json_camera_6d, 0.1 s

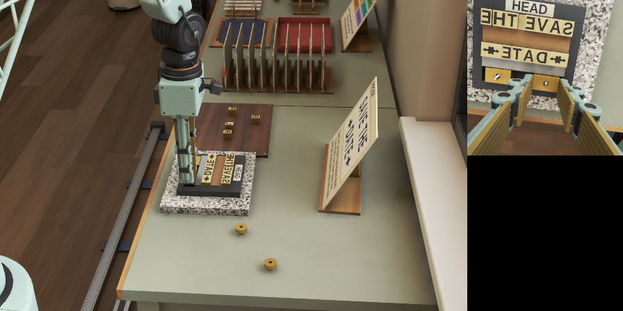R -106 28 1635, 2 86 51, -10 51 -85, 39. Base. Camera 923, -2 -86 -51
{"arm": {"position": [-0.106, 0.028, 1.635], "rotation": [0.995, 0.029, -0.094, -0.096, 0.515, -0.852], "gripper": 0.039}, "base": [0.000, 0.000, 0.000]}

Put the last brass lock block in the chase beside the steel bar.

{"arm": {"position": [-0.106, 0.033, 1.638], "rotation": [0.995, 0.029, -0.094, -0.095, 0.514, -0.852], "gripper": 0.031}, "base": [0.000, 0.000, 0.000]}
